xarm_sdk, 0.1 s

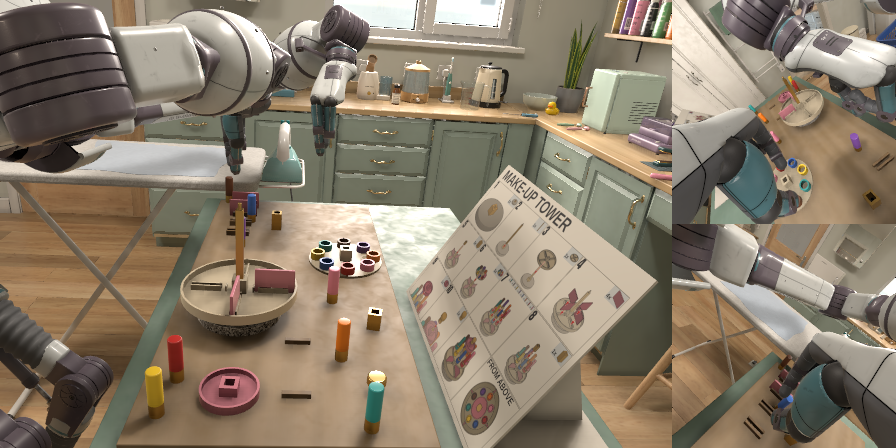R 480 233 1026, -5 4 -100, -53 84 6, 8, tips 22 38 153, 24 78 155, 9 54 93. L 648 307 1069, 0 0 -100, -14 99 0, 19, tips 21 -30 153, 23 -86 155, 9 -54 92. Camera 907 -739 1343, -19 90 -39, 97 23 7
right.set_servo_cartesian([480.1, 233.2, 1026.2, 176.7, -1.3, -147.7])
right.set_gripper_position(54)
right.move_thumb(22.0, 38.1, 152.9)
right.move_index(23.7, 78.1, 155.0)
right.move_middle(8.8, 54.0, 93.0)
left.set_servo_cartesian([648.4, 307.2, 1069.4, 179.8, -0.2, -171.7])
left.set_gripper_position(139)
left.move_thumb(21.5, -30.2, 152.9)
left.move_index(22.7, -85.9, 154.7)
left.move_middle(8.7, -54.2, 92.4)

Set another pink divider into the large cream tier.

right.set_servo_cartesian([458.5, 280.6, 992.2, 176.4, -0.6, -156.7])
right.set_gripper_position(55)
right.move_index(23.6, 78.0, 155.0)
right.move_middle(8.8, 54.0, 93.1)
left.set_servo_cartesian([648.3, 307.1, 1069.5, 179.8, -0.1, -171.7])
left.set_gripper_position(142)
left.move_thumb(21.7, -29.7, 152.9)
left.move_index(22.6, -86.1, 154.7)
left.move_middle(8.6, -54.0, 91.7)
